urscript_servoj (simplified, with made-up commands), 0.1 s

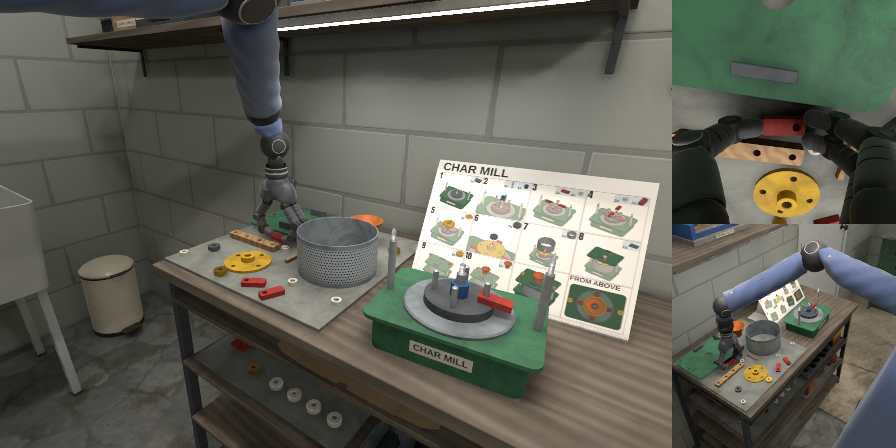R joints 98 2 -124 72 -59 17 -126, 870 90 23, 1 1 -100, 32 -95 0, 45, tips 0 -35 160, 15 32 161, -15 33 160. Torso joints 733. Base. Camera 351 -758 433, 61 71 -35, 76 -65 1
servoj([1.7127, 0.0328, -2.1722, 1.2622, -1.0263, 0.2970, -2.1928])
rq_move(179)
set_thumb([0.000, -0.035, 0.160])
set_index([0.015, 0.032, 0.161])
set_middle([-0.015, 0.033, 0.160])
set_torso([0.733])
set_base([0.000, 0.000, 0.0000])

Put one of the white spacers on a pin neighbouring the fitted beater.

servoj([1.7095, 0.0308, -2.1735, 1.2581, -1.0251, 0.2968, -2.1939])
rq_move(204)
set_thumb([0.000, -0.029, 0.158])
set_index([0.015, 0.026, 0.158])
set_middle([-0.015, 0.027, 0.158])
set_base([0.000, 0.000, 0.0002])
